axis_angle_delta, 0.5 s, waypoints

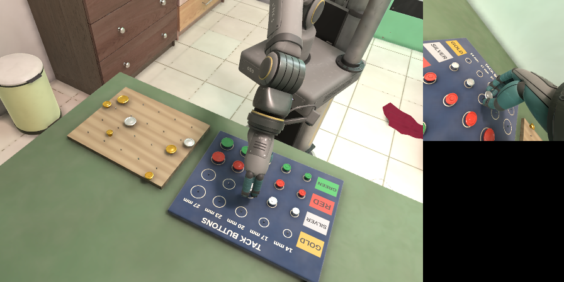R 554 297 42, 4 2 -100, 89 45 4, 14, tips 12 25 105, 21 52 106, 6 52 106. Base. Camera 863 470 553, -48 -45 -75, -74 66 7

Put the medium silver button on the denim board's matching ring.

position: 0.0 0.0 -1.0; rotation: 0.68 -0.04 -0.73 0.1; gripper: 0.0; thumb: 0.1 0.6 -0.2; index: 0.0 -0.4 0.0; middle: 0.0 -0.2 -0.1
base: 0.0 0.0 0.0
